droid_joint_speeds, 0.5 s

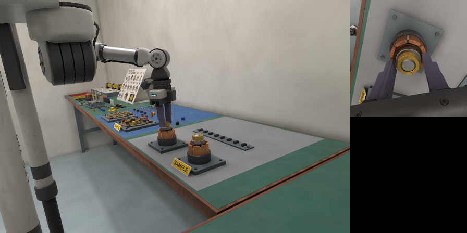R joints -99 100 96 136 87 79 -166, 528 176 94, 0 0 -100, 77 63 0, 40. Torso joints 627. Base. Camera 224 -599 305, 40 89 -23, 90 -42 -8

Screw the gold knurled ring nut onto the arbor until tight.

[0.00, 0.00, 0.00, 0.00, 0.00, 0.00, -0.02, 1.00, 0.000, 0.000, 0.000, 0.000]
